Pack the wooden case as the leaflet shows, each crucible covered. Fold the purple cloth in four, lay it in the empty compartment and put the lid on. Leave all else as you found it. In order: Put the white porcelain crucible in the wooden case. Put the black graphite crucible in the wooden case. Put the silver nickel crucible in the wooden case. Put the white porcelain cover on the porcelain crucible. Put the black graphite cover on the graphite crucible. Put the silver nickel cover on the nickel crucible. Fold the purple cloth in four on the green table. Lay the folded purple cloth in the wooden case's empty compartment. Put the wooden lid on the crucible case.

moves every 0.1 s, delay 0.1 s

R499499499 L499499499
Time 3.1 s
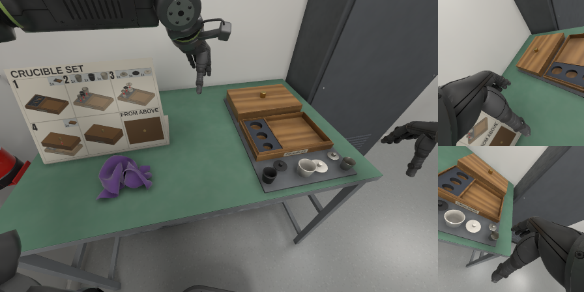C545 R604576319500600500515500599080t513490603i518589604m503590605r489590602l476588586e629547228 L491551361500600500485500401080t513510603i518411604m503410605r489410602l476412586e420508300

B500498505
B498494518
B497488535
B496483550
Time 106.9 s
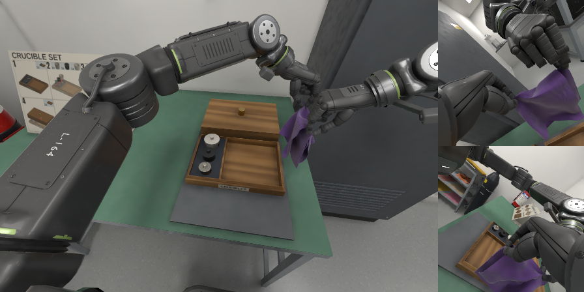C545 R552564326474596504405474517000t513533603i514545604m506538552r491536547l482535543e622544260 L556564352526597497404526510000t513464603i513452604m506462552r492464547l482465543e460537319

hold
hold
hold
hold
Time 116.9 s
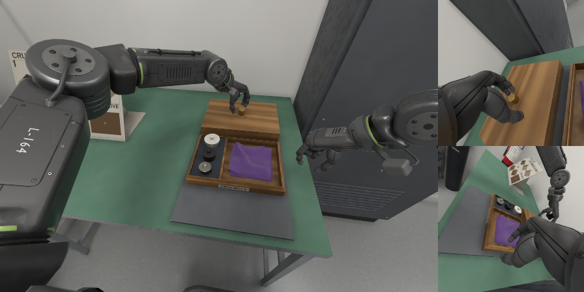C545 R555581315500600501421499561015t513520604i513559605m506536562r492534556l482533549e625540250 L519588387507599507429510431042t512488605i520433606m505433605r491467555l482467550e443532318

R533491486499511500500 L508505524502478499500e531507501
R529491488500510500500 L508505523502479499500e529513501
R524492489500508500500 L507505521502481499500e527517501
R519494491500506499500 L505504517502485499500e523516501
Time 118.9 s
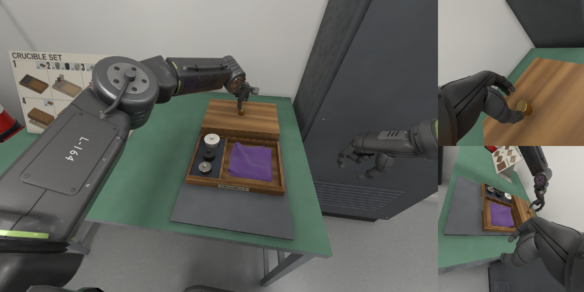C545 R572576309500600500434500575015t513520604i513559605m506536562r492534556l482533549e629547232 L523594400506599513460514409042t512488605i520433606m505433605r492467555l482467550e460539319

L499517498t500495500i500505500m500505500e500517503
L499515498i500505500m500505500
L499510498t500495500i500506500m500505500
Lt500495500i500506500m500505500
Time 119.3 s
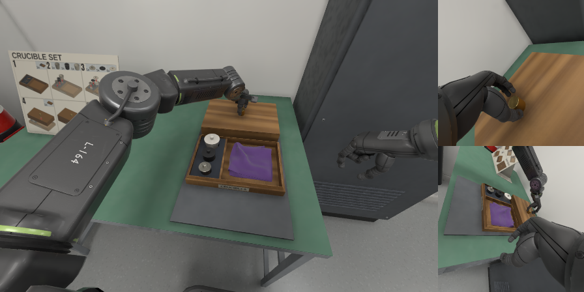C545 R572577309500600500434500575015t513520604i513559605m506536562r492534556l482533549e629547232 L523600400506599513460514409034t513484605i520437606m505437605r492467555l482467550e460545320

Lt500495500i500506500m500505500
Lt500495500i500506500m500505500
Lt500494500i500506500m500505500
Lt500494500m500505500
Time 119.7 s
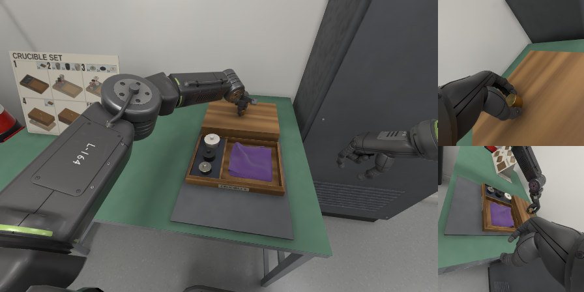C545 R572577309500600500434500575015t513520604i513559605m506536562r492534556l482533549e629547232 L523601400506599513461514409024t512480605i520444606m505443605r492467555l482467550e460546321

Lt500497499i500503499m500501500
Lt501491497i499506498m500503498r500500499
R499499500 Lt502484495i498509497m500507497r500500498l500500498
L499499499t502480493i498511496m500509496r500500497
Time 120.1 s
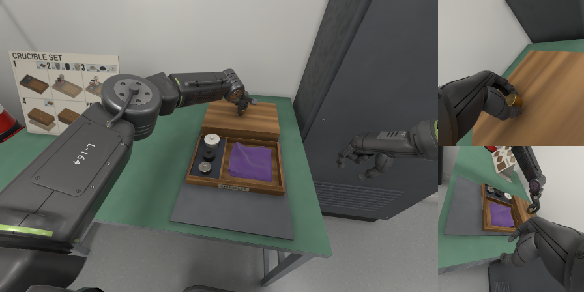C545 R572577309500600500434500575015t513520604i513559605m506536562r492534556l482533549e629547232 L523601400506599513461514409020t512478605i520446606m505445605r492467555l482467550e460546320

L499493499t502481494
L499486499r500500498l501500498
L499474499r500500498
L498465498i498510497r500500498l501500498
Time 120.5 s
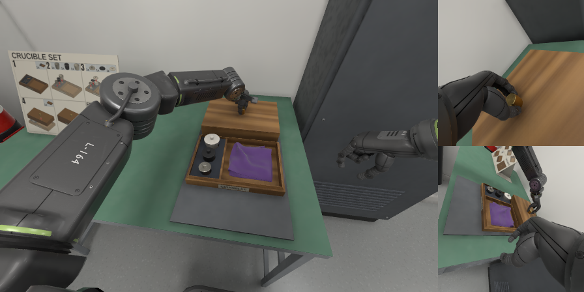C545 R572577309500600500434500575015t513520604i513559605m506536562r492534556l482533549e629547232 L523600400506599513460514409019t512478604i520447605m506446605r492467552l483467547e460545320

L498456498
L498454496r499500498l500500498
L497459489
L496468479e485472495
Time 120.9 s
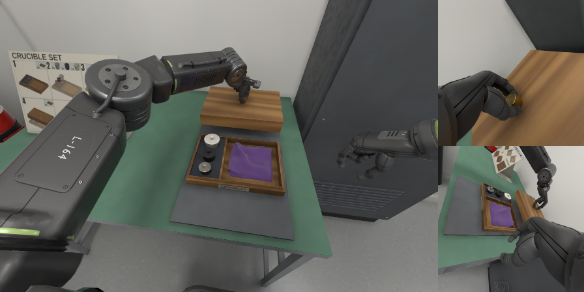C545 R572577309500600500434500575015t513520604i513559605m506536562r492534556l482533549e629547232 L523588400506599513460514409019t512478604i520447606m506446605r492467550l483467546e458540319

L493480466r500499498l500499499
L491490455
L489496448
L489499445e471473489
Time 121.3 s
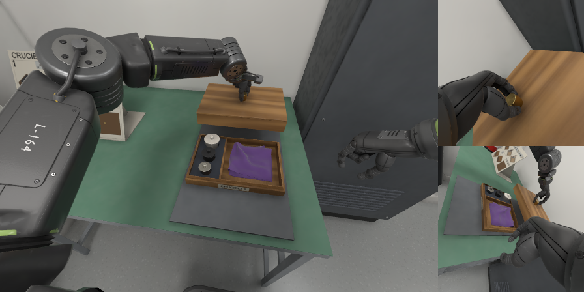C545 R572576309500600500434500575015t513520604i513559605m506536562r492534556l482533549e629547232 L522579389506599513461515409019t512478604i520447606m506446605r492466548l482466544e450529317

L489499445r500499499l500499499e475475488
L490499445e478478488
L490499446e480482489
L490500446499499500500e482485489
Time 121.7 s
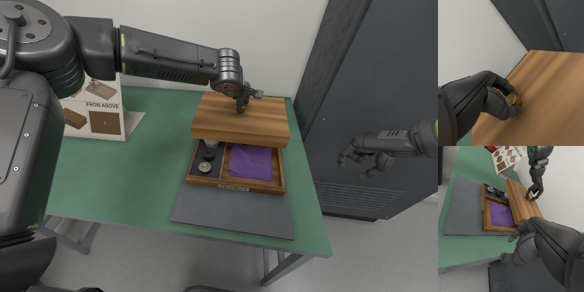C545 R572576309500600500434500575015t513520604i513559605m506536562r492534556l482533549e629547232 L518579370506599514461515409019t512478604i520447606m506446605r492465547l482465543e440520313

L490500447r499499500e484486489
L490500449
L491500456
L493503465
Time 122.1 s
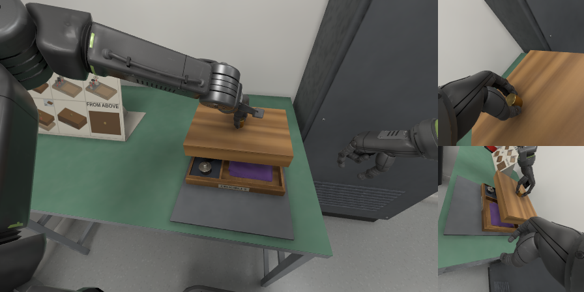C545 R572576309500600500434500575015t513520604i513559605m506536562r492534556l482533549e629547232 L515579353506599514462515409019t512478604i520447606m506446605r491465547l482465543e434514309

L495506477
L497508487
L498506494
hold
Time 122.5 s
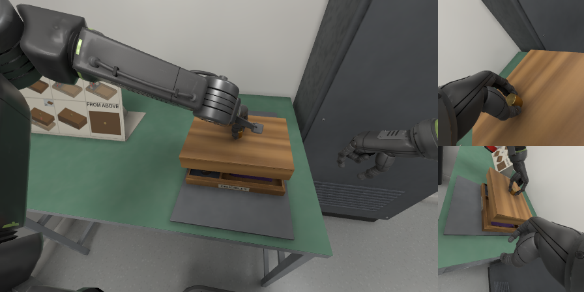C545 R572576309500600500434500575015t513520604i513559605m506536562r492534556l482533549e629547232 L514582345506599513461514409019t512478604i520447606m506446605r491464547l482465543e432514308

L499500498
hold
hold
L499498499
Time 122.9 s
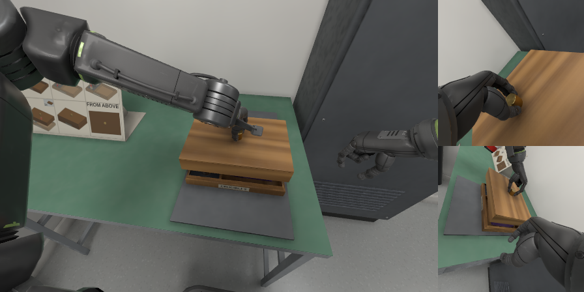C545 R572576309500600500434500575015t513520604i513559605m506536562r492534556l482533549e629547232 L514583345506599513461514409019t512478604i520447606m506446605r491464547l482465543e432514309

hold
hold
L498498499
hold
hold
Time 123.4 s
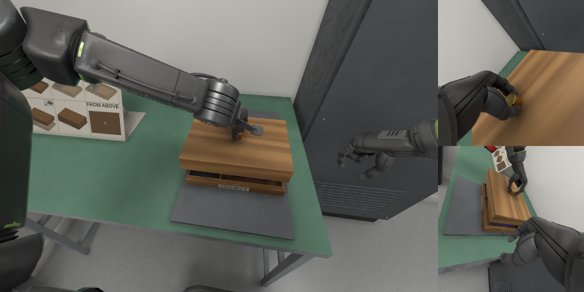C545 R572576309500600500434500575015t513520604i513559605m506536562r492534556l482533549e629547232 L514583345506599513461514409019t512478604i520447606m506446605r491464547l482465543e432514309

hold
L499507499499500501500
L499516498498499501500e508506505
L500523498e509509507
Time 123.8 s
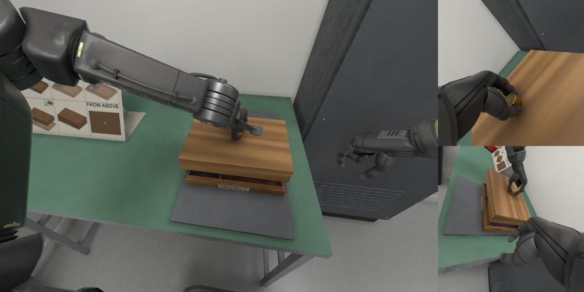C545 R572576309500600500434500575015t513520604i513559605m506536562r492534556l482533549e629547232 L514583345506599513461514409019t512478604i520447606m506446605r491464547l482465543e432515309

L499522498
L499518498
L499513499
L499510499
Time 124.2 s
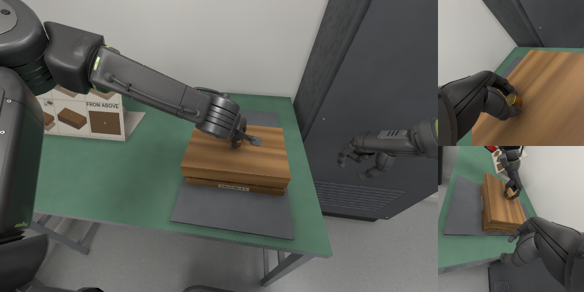C545 R572576309500600500434500575015t513520604i513559605m506536562r492534556l482533549e629547232 L514591345505599511462512408019t512478604i520447606m506446605r491464547l482465543e434518311

L499508499
hold
hold
L498501499
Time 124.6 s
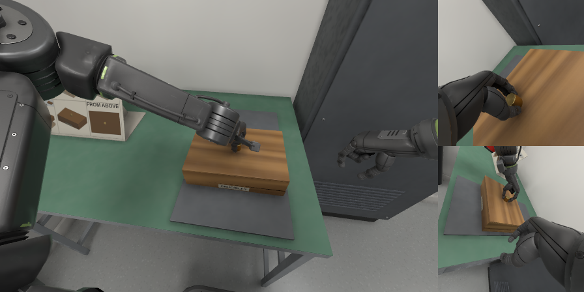C545 R572576309500600500434500575015t513520604i513559605m506536562r492534556l482533549e629547232 L514594345505599511462512408019t512478604i520447606m506446605r491464547l482465543e434520313

hold
hold
L499498499
hold
Lt503482495
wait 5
Lm499508497
L498500499t501491498i499505499m500504499
L498501499t500501500i500499500m501500500
Lm500499500
L498501500t500502500i500499500m500498500
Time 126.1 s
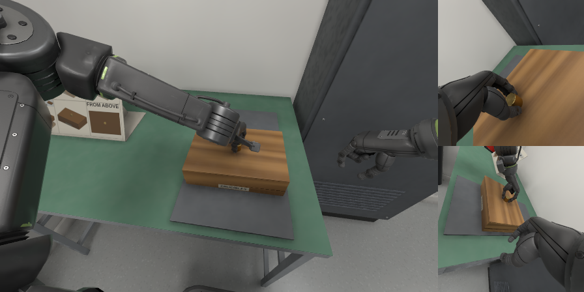C545 R572576309500600500434500575015t513520604i513559605m506536562r492534556l482533549e629547232 L514594345505599511462512408021t513479605i521445606m506445605r491464547l482465543e434520313

Lt500502500i500499500m500498500
Lt500503500i500497500m500497500
Lt500508500i500489499m500492500r500502502l500500502
Lt500507500i499491499m500492500r500501505l501502504
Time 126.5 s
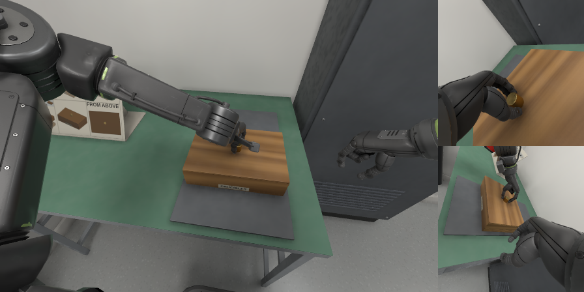C545 R572576309500600500434500575015t513520604i513559605m506536562r492534556l482533549e629547232 L514595345505599511462512408027t513482605i521442606m506442605r491465547l482465543e434520313

Lt500504500r501501505l500501503
Lt500502500r500500503l500501504
Lr500500502l500501503
Lr500500502
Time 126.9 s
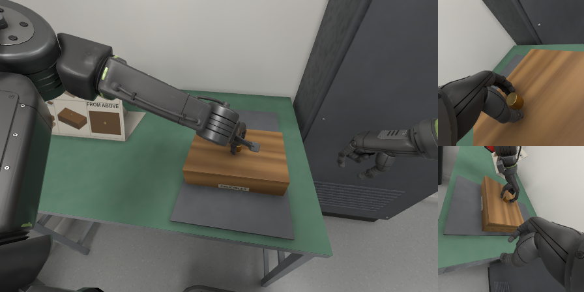C545 R572576309500600500434500575015t513520604i513559605m506536562r492534556l482533549e629547232 L514595345505599511462512408039t512486605i520434605m506435605r492466552l482466548e434520313

L499494499l501501502
L499484499r500500502
L498472497
L496463494
